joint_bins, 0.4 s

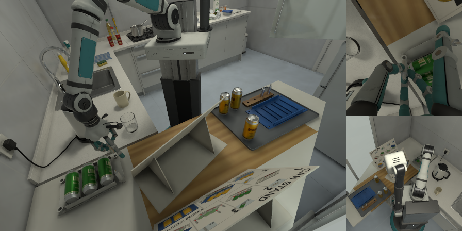R joints 16 54 89 0 37 24, 623 -165 104, 0 0 -100, 76 -65 0, 9, tips 0 -12 145, 100 -32 140, 7 10 146, -7 11 146, -95 -31 143. Torso joints 871. Camera 942 301 637, -69 -28 -67, -26 96 -13

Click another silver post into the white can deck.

128 136 124 128 124 128 32 128 128 128 128 128 128 128 128 128 128 128 128 128 128 128 128
